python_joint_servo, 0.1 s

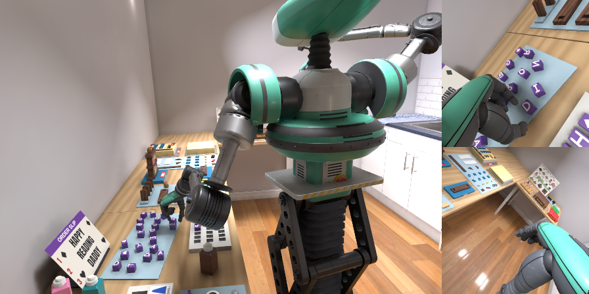R joints -3 124 28 121 105 -63 47, 413 -241 526, 0 0 -100, 100 0 0, 96, tips 15 -12 123, 21 106 124, 4 106 125, -13 107 122, -28 104 102. L joints -27 29 6 116 -5 -72 65, 324 410 63, -1 0 -100, -61 -79 0, 19, tips 15 -23 124, 15 -71 125, 6 -43 74, -10 -41 65, -21 -39 59. Torso joints 454. Base. Camera -696 509 606, 93 -28 -25, -30 -95 -5
right.servo_j([-0.058, 2.173, 0.487, 2.117, 1.829, -1.091, 0.828])
right.gripper.move(0.096)
right.move_thumb(0.015, -0.012, 0.123)
right.move_index(0.021, 0.106, 0.124)
right.move_middle(0.004, 0.106, 0.125)
right.move_ring(-0.013, 0.107, 0.122)
right.move_little(-0.028, 0.104, 0.102)
left.servo_j([-0.463, 0.505, 0.104, 2.027, -0.083, -1.259, 1.143])
left.gripper.move(0.019)
left.move_thumb(0.015, -0.023, 0.124)
left.move_index(0.015, -0.071, 0.125)
left.move_middle(0.006, -0.043, 0.074)
left.move_ring(-0.010, -0.041, 0.065)
left.move_little(-0.021, -0.039, 0.059)
torso.move(0.454)
base.move(0.000, 0.000, 0.000)

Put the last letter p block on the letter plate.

left.servo_j([-0.470, 0.654, 0.173, 1.914, 0.153, -1.044, 0.937])
left.move_thumb(0.015, -0.022, 0.124)
left.move_index(0.015, -0.070, 0.125)
left.move_ring(-0.010, -0.040, 0.066)
